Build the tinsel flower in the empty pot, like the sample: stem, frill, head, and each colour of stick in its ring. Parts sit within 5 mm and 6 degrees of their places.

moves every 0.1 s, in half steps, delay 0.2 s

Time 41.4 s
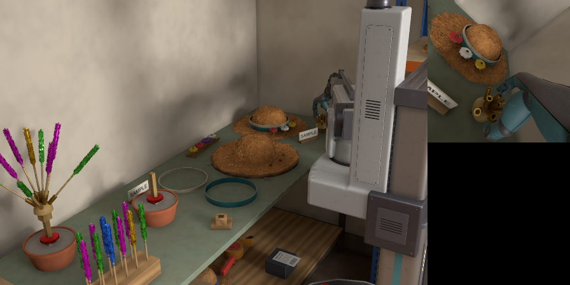C524 R622721809515598509448500586069t515505622i524589623m507590623r491531579l482532570e628669759

Ri500496500m500495500
Rt500502500i500493500m500495500
Rt500503500m500495500
Rt500504500i500494500m500495500
Rt500504500i500495500m500495500
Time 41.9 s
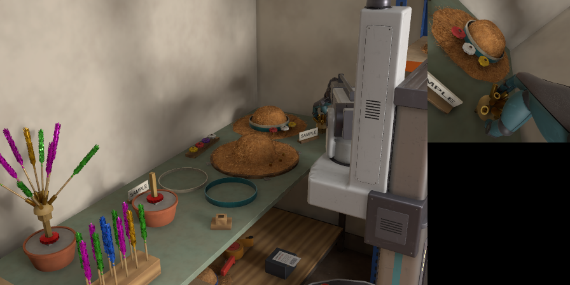C524 R622724809515598509448500586055t515510622i523579623m507582623r491531579l482532570e628671759

Rt500504500i500496500m500495500
Rt500504500i500496500m500495500
Rt500504500i500496500m500495500
Rt500504500i500496500m500495500
Rt500504500i500496500m500495500
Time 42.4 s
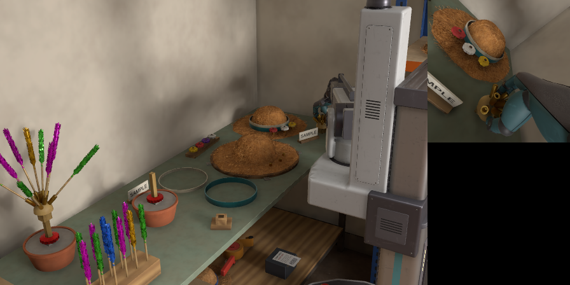C524 R622724809515598509448500586042t515516622i523572623m507574623r491531579l482532570e628671759

Rt500502500i500501500m500499500
Rt500507499i500499500m500498499r500499497l500500499
Rt500509498i500498499r500499496l501499496
Rt500509498i500494499m499495499r500499496
Rm499495499r500499496l502499496
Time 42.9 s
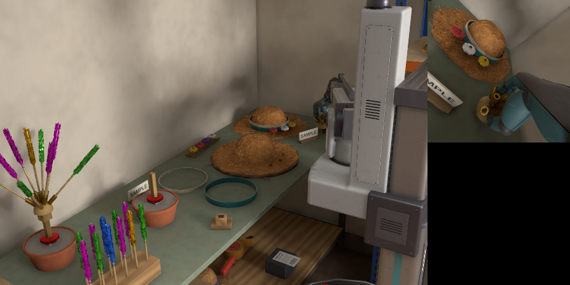C524 R622724809515598509448500586036t515519622i523570623m507571623r491531578l482532569e628671759

R499496501t500505499r500499496l501500496
R497476500501500499500i500496500m500497499r500499496l501499496
R496452499503500497500t500507499i500497500r500499496
R483434489508502489500r500499496l500500498
R470428479514504477500
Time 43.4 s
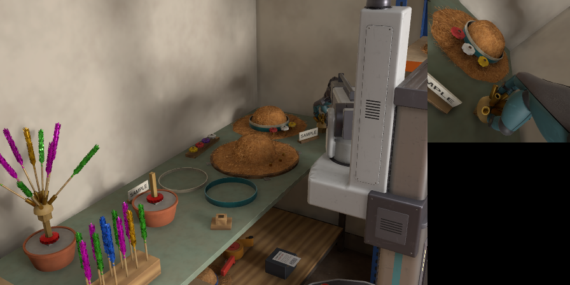C524 R622721809515598510448500586035t515520622i524568623m507570623r491529572l483531562e627667758

R451428467519504469500t501508498i500496499m499496499r500500496l500501499
R437432459519504466500t501509498l501500499
R423436451516504469500i499495499r500500496l501500498
R414444445512502473500r500500496
R408452442507500479500r500500496l500500498
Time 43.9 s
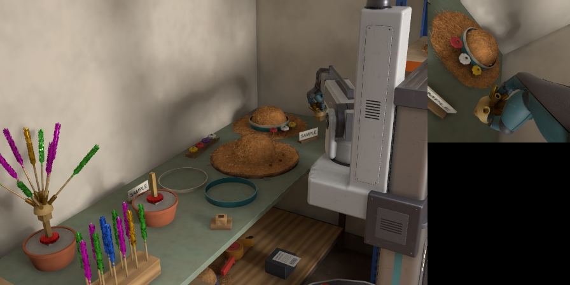C524 R612703802538590522451500587034t515520622i524568623m506570622r492529568l483531559e606655742

R407460441501498484500
R407466441498496490500
R405470440496496493500
R405474437493496499500
R405478437490496502500
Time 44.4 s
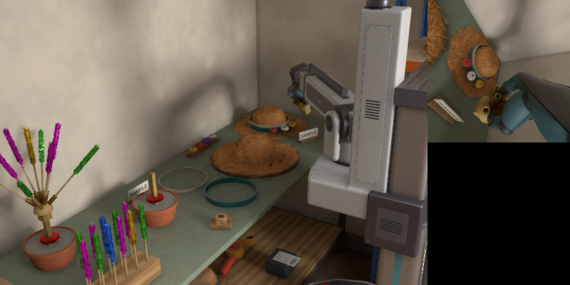C524 R589691787551582526450504587034t515520622i523568623m506570622r492529565l483531557e583647726

R405482437487494504500
R405484437486494506500
R407488435486494509500
R407488435485494510500
R407490432483492512500
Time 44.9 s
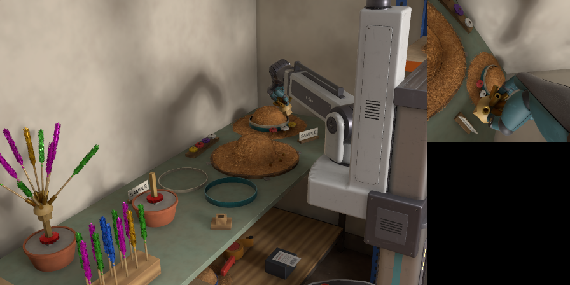C524 R565686770548585521446510584034t515520622i523568623m506570622r492529565l483531557e566641715

R407492432485492513500
R408494431485492513500
R411494431483494514500
R411494431482494516500
R412496430483492517500
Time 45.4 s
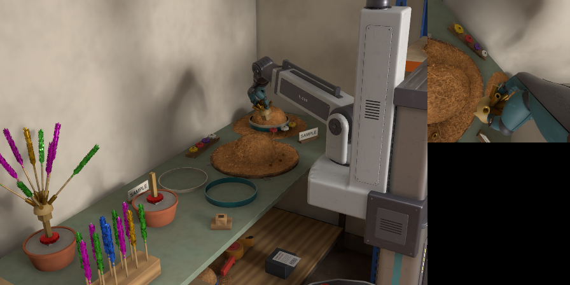C524 R541683752538592513440514579034t515520622i523568623m506570622r492529565l483531557e553636704

R411498428485492516500
R412498427485492516500
R414496425485492516500t499509498i500496499m500496499r500500498
R417496425486492517500
R417498425486494517500
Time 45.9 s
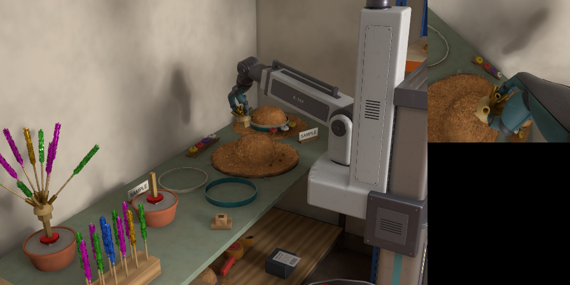C524 R515682730524597502433515572034t515520622i523568623m506570622r492529565l483531557e541634694

R416498422488494516500
R418496421488492516500
R419496420490492516500
R419496420492494514500
R421496418493494513500
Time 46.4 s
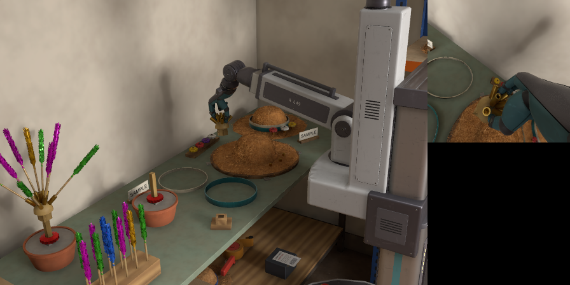C524 R496682712512599495427512568034t514520622i523568622m506570623r492529564l483531556e531633682

R422496417493494513500t502509499
R425494414495494511500
R426494412497496509500
R428492411500496508500
R429492409502496507500
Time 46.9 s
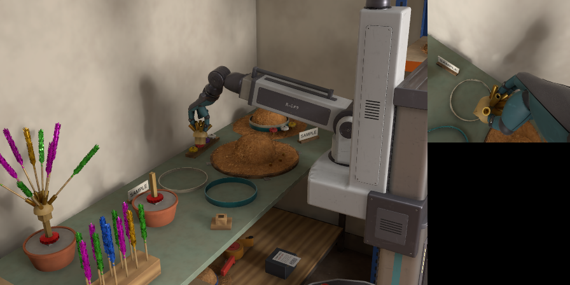C524 R476680689503600492423508564034t515520622i523568622m507570623r492529564l483531556e518633666

R433490408504496504500
R436490405506496500500
R437488404507498498500
R439486402511498497500
R443486401514500494500
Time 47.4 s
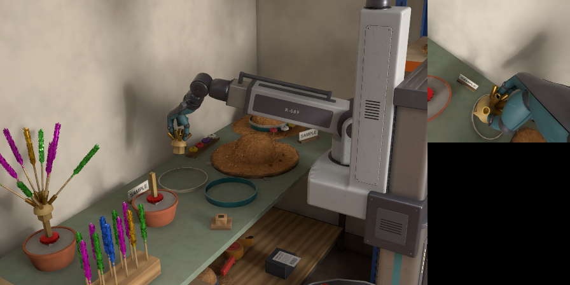C524 R458678664501600496421503562034t515520622i523568622m507570623r492529564l483531556e504632644

R449486403517500491500
R453486410517500488500
R463492429514500488500
R475498451510500493500
R488500478
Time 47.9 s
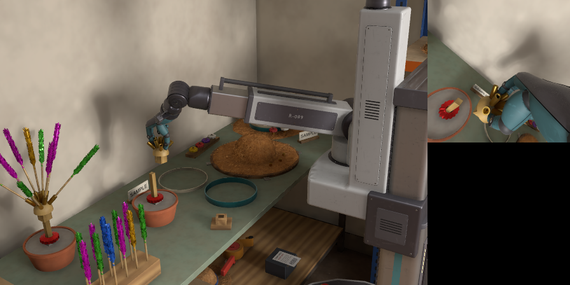C524 R444674640508599511421500562034t515520622i523568622m507570623r492529564l483531556e488629619

R497500494
R500500503
hold
hold
hold
R501500504
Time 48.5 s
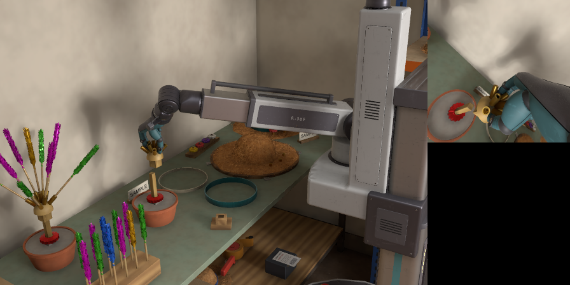C524 R442675635510599514421499562034t515520622i523568622m507570623r492529564l483531556e486629615

R503500506
hold
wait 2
R488504486504498499500
R480510472507498498500
R480514472508500500500
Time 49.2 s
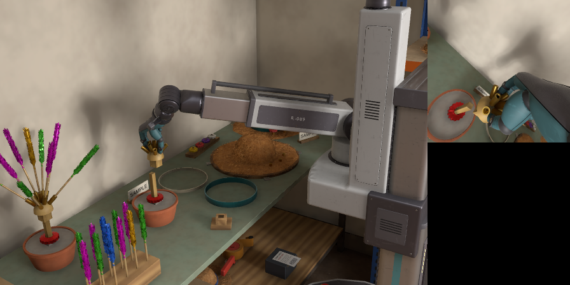C524 R442675634510598515421499561034t515520622i523568622m507570623r492529564l483531556e485630614

R487514482506500500500
R494516492
R499518499
R500524503
R499528504
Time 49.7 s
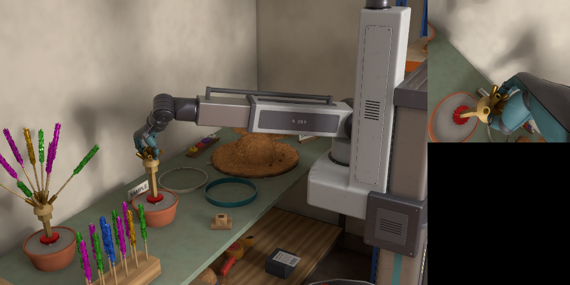C524 R438679630511598519421497561034t515520622i523568622m507570623r492529564l483531556e482634609

R500532503
R500534503
R500522503
Rt500509498i501497500
hold
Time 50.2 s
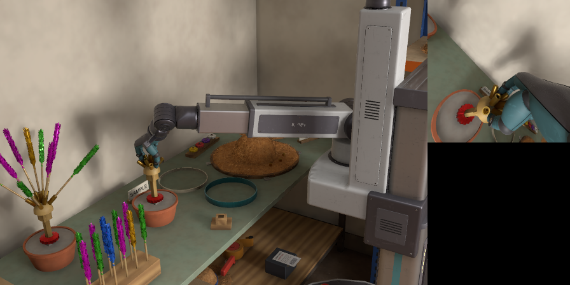C524 R438687630511598519421497561034t515520622i523568622m507570623r492529564l483531556e482640609

hold
R500502503t500504499i500498499m500498499r500500499
Rt501500500i499500500m499500500r500499500
Rt500499500m500501500r499500500
Ri500501500r500500499
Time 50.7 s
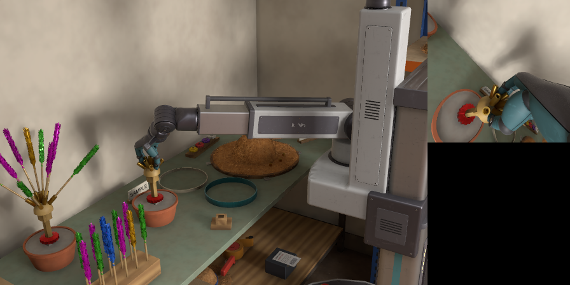C524 R438687630510598519421497561034t515520622i524568623m507570622r492529564l483531556e482640609

Rt500499500i500501500m500501500r500501500
Rt500499500i500502500m500502500
Rt500495500i500506500m500506500l500500501
Rt500492500i501512500m500512500r500501504l500500502
Rt500491500i501514500m500513500r499501506l500500508
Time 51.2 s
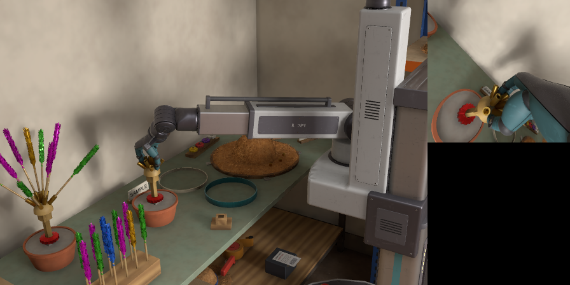C524 R439687630511598519421497561039t515518622i523571623m507572623r492529565l483531557e482640609

Rt500490500i500513500m500512500l500500508
Rt500491500i500510500m500509500l500501509
Rt500495500r500501503
Rr500501503l500502504
Rr500501503l500502504
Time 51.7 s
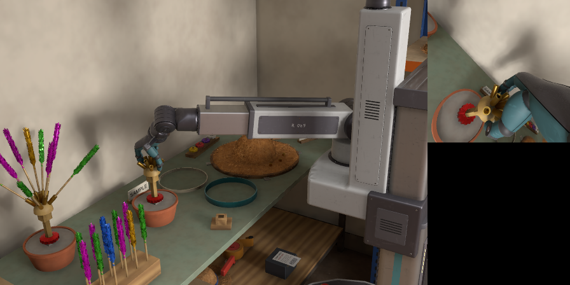C524 R439687630511598519421497561070t515505622i524590623m507589623r491530573l482531565e482640609

R500488503t500504500i500497500m500496500r500500503l500501504
R500466503t500507500i500493500m500492500
R499446501t500510500i500490500m500489500r500500501
R500436500t500510500i500489500m500489500
R498438487499498501500i500489500m500489500
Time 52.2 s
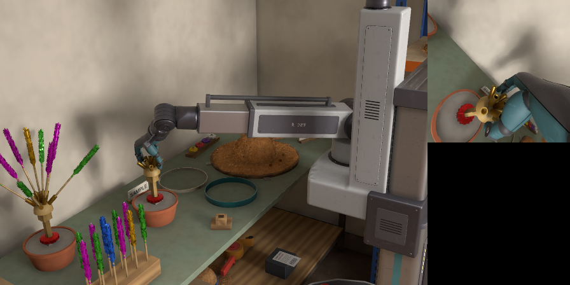C524 R438681630510598519421497561059t515510622i524584623m507584623r491531578l482532570e482635609

R495450468t500505500i500489500m500489500
R489464439496496501500t500505500i500490500m500493500
R486478414493494502500t500506500i500496500m500495500
R484490398492494503500t500507500i500497500m500497500
R484498393492494503500t500504500
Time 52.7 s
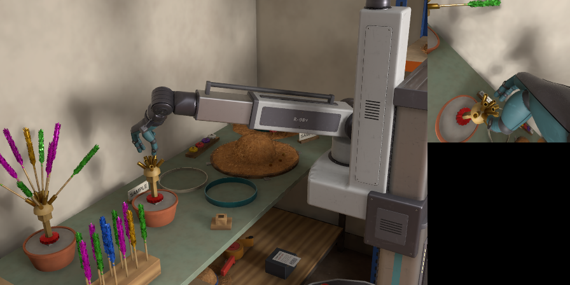C524 R437670620509598517419497559036t515519622i524569623m507570623r491531578l482532571e481625600

R484500393492494503500t500505500
R484500393492494503500t500503499m500499500l501500500
R484498393492494503500t501508498i500497500m499496499r500499497l501500498
R484496393492494503500t500501500i500501500m499500500r500500499l501500500
R484492396492494503500t500505499i500498500m500498500r500500499
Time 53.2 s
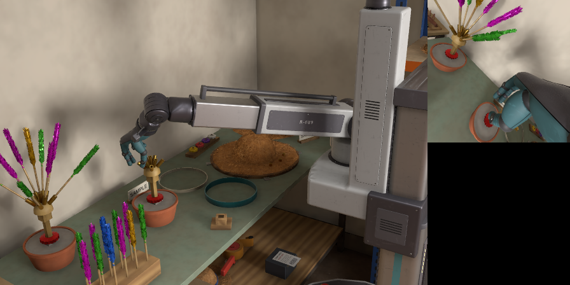C524 R432669589505599511416498555024t515528622i524567623m507566623r491531578l482532570e478624579

R484490396492494503500t500499501i500501500m500502501r500500501
R484488396492494503500
R482490394492494503500
R482496397493494504500t500499500
R485504406493494504500
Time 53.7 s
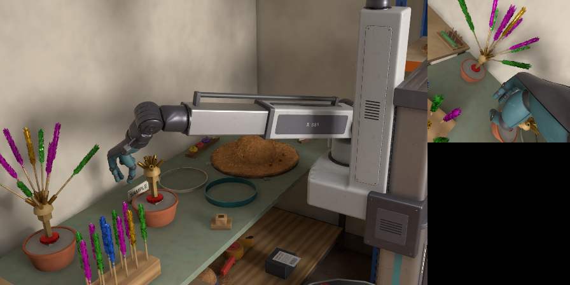C524 R428667563502600505414499551023t515529622i524567623m506567623r492531578l482532570e475621557

R487512427492494503500
R492522453
R497520480496498501500
R499512496
R500502503
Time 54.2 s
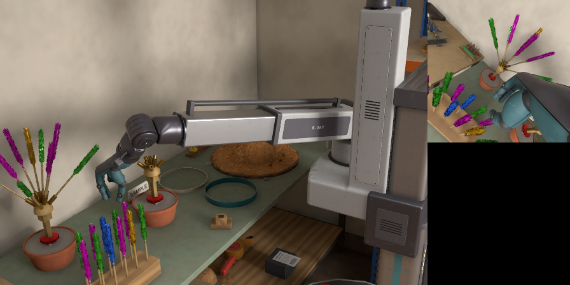C524 R425670543500600501412500547024t515528622i524567623m506567623r492531578l482532570e473624545

hold
hold
hold
R497512506
R496526507
R496536507
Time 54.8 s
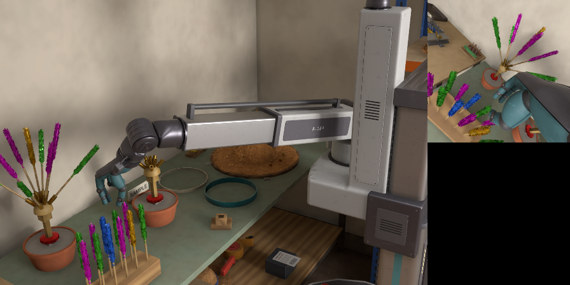C524 R425672543500600500412500547024t515528622i524567623m506567623r492531578l482532570e473625545

R497536506
R500534506
R500526503
R500514503
hold
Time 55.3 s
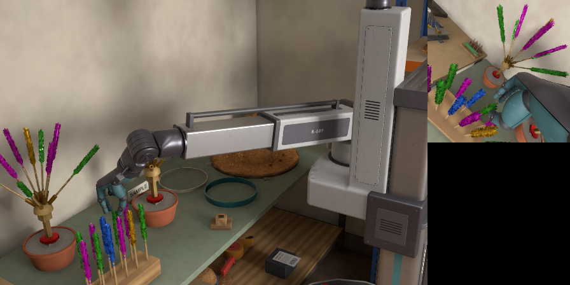C524 R424680543500600500412500547024t515528622i524567623m506567623r492531578l482532570e473633546

hold
Rt500503500i500497500m500496500
Rt500505500i500496500m500494500
Ri500495500m500494500
Rt500504500i500495499m500494499
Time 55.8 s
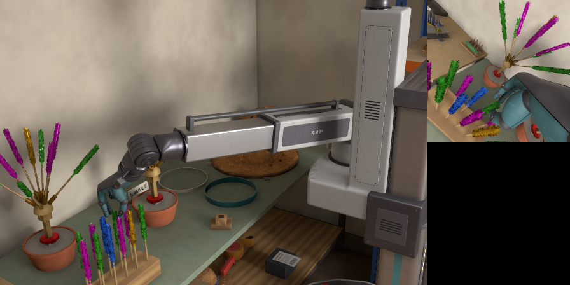C524 R424681543500600500412500547017t515531622i524564623m506563623r492531578l482532570e473634546

Rt500504500i500496499m500494500
Rt500504500i500497499m500495500
Rt500504500i500499500m500495500
Rt500499500i500502501m500494500
Rt500503499m500498499r500500499
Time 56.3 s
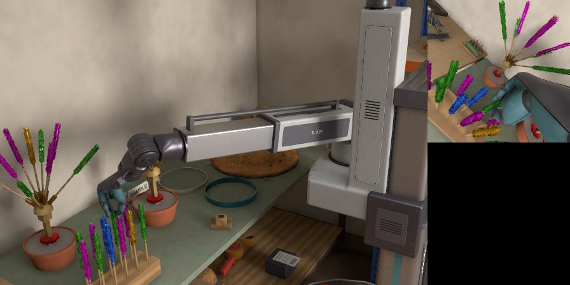C524 R424681543500600500412500547008t515535622i524560622m506556623r492531578l482532570e473634546

Rt500508497i499500500m500497498r500499497l501500498
Rt500510497i499497499m500497498r500499496l501499496
Rr500499496l502499496
Rt501506498i499495499r500499496l502499496
Ri499494499r500499496l502500496
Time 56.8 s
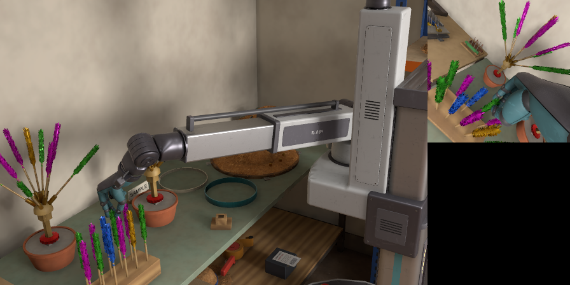C524 R424681543500600500412500547003t515539621i523563623m506551622r492530575l483531567e473634546

Rr500499496l501499496
R497490503t501506498r500499496l501500497
R496474504t501507498i499494499r500499496l500500497
R496452504r500499496
R499432504m500499500r500499496l500500498
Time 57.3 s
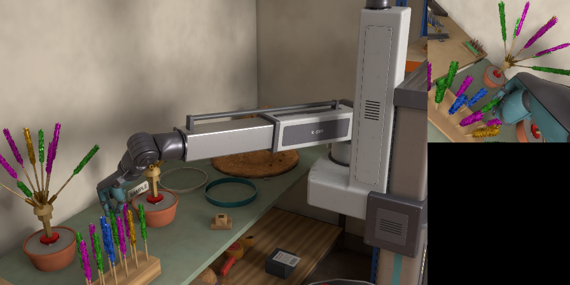C524 R424678543500600500412500547002t515539621i523562623m506551621r492529570l484530560e472632546

R500428503t502508497i499493499r500500496l500500498
R500440503t502509496m500498499
R499462501i499493498r500500497l500501499
Rr500500497
R499496504t502508497m500498499
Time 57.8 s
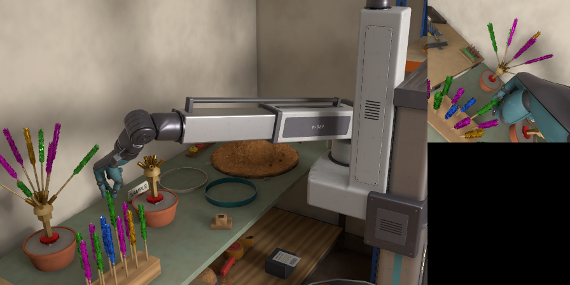C524 R424664543500600500412500547002t515539621i523562623m506550621r492528566l483531557e472619546

hold
hold
R500482517497500500500t501506499i500494499m500499500r500501498l501500500
R499464535494498500500t501504499i500495499r500501499l501500501
R500456569489498500500i499496499m499500500r499501500l501500503
